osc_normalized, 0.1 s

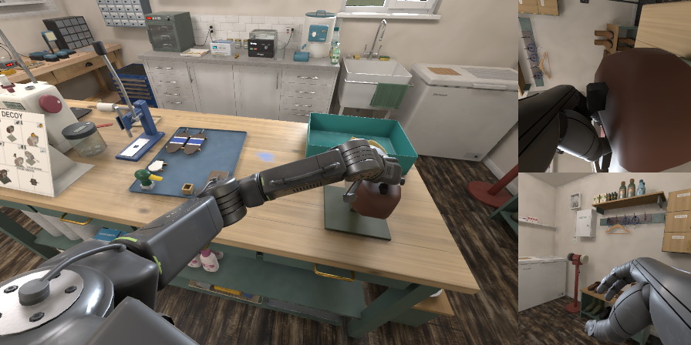R 487 -414 1079, 79 8 -61, 45 -76 48, 34, tips 12 16 104, 20 62 105, 5 62 105, -8 33 55, -18 32 50. L 636 -65 1079, 69 13 -71, -22 98 -3, 2, tips 13 -29 104, 13 -51 105, 6 -38 53, -8 -34 48, -18 -34 43. Base. Head 27 42. Camera 127 36 1473, 66 34 -67, 45 -89 0

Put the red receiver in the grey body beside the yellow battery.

[0.000, 0.000, 0.000, 0.000, 0.000, 0.000, 0.17, 0.000, 0.000, 0.000, 0.000, 0.000, 0.000, 0.000, 0.000, 0.000, 0.000, 0.000, 0.000, 0.000, 0.000, 0.000, 0.000, 0.000, 0.000, 0.000, 0.000, 0.000, 1.00, -0.006, 0.055, 0.028, -0.010, -0.053, 0.029, 0.000, 0.000, 0.000, 0.000, 0.000, 0.000, 0.000, 0.000, 0.000, 0.000, 0.000, 0.000, 0.000, 0.000]
